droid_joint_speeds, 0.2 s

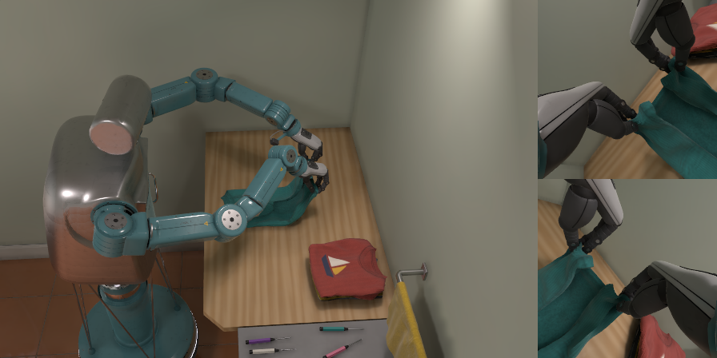R joints 84 -6 -63 54 29 -71 45, 681 52 933, 11 -1 -99, 98 17 10, 1, tips 14 36 125, 20 51 126, 4 52 127. L joints 98 35 -92 76 66 -49 32, 690 181 931, 11 0 -99, -95 31 -10, 0, tips 15 -36 125, 26 -48 125, 3 -48 125. Torso joints 244. Base. Camera 337 -1163 2220, 11 70 -71, 99 -14 2

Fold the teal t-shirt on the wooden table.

[0.14, 0.21, -0.36, 0.46, 0.23, -0.16, 0.36, 1.00, 0.000, 0.000, 0.000, 0.000, 0.000, 0.000, 0.000, 0.000, 0.000, 0.07, 0.19, 0.00, 0.39, -0.11, -0.11, 0.22, 1.00, 0.000, 0.000, 0.000, 0.000, 0.000, 0.000, 0.000, 0.000, 0.000, -0.002, 0.000, 0.000, 0.00]
